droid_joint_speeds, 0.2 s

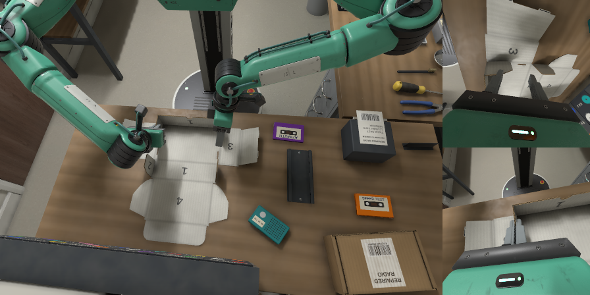R joints 86 22 -110 79 -54 94 -129, 510 -106 49, -68 0 -73, 0 100 0, 2. L joints 92 39 -107 118 68 -65 -5, 533 110 80, 26 -14 -96, 97 1 26, 57. Torso joints 634. Base. Camera 857 179 752, -38 -9 -92, -10 99 -5

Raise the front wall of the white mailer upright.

[0.01, -0.01, -0.01, 0.01, 0.00, 0.00, 0.04, 0.64, 0.00, 0.00, 0.00, 0.00, 0.00, 0.00, 0.00, 0.47, -0.001, 0.000, 0.000, 0.00]
